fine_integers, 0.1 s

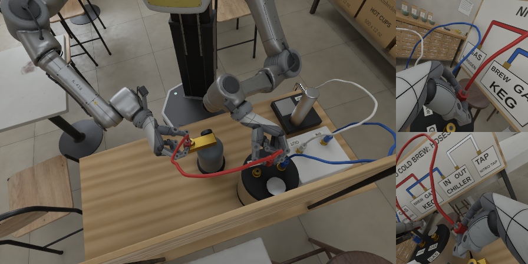R 669 171 313, -11 92 -38, 99 12 0, 4, tips 17 36 121, 19 64 122, 7 49 68, -11 46 60. L 694 399 326, 83 18 -53, 21 -98 0, 4, tips 18 -37 121, 19 -65 122, 7 -49 68, -11 -47 60. Base. Camera 921 296 917, -44 -16 -88, -19 98 -8
66874,17055,31286,-13788,-15593,-9289,384,1743,3643,12125,1934,6438,12212,721,4856,6780,-1101,4648,5993,69409,39930,32618,-26475,-2760,-14613,395,1752,-3712,12148,1888,-6543,12222,703,-4911,6788,-1075,-4712,6020,0,0,0

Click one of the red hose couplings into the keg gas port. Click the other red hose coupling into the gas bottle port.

66870,17057,31298,-13784,-15601,-9293,0,2019,6507,10749,2543,3696,10396,721,4808,6823,-1098,4634,6022,69400,39925,32630,-26471,-2760,-14614,0,2045,-6766,10550,2482,-3710,10450,705,-4851,6789,-1073,-4646,6031,6,-13,-3
